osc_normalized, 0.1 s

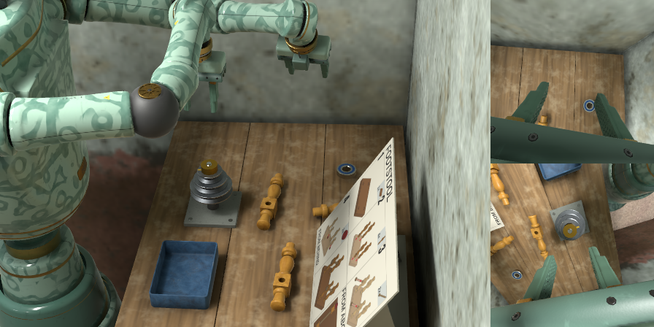R 396 101 1054, -1 0 -100, -99 11 1, 47. L 617 283 1028, 9 49 -87, 98 -19 -1, 66. Base. Camera 659 -1313 1992, -10 79 -61, 100 8 -5

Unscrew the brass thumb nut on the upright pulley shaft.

[-0.001, 0.000, -0.053, 0.000, 0.000, 0.000, 0.14, 0.000, 0.000, -0.054, 0.000, 0.000, 0.000, -0.20, 0.000, 0.000, 0.000]
